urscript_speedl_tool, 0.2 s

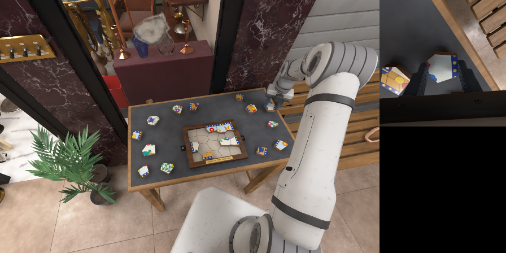R 423 699 586, 1 100 1, 94 0 -35, 46. Base. Head 26 57. Camera 739, 0 84 55, 100 0 0

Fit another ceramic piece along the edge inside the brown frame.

speedl(in_tool([-0.039, -0.023, -0.090, 0.00, 0.01, -0.09]), a=5)
rq_move(161)
set_base([0.000, 0.000, 0.00])
set_head([0.00, 0.00])
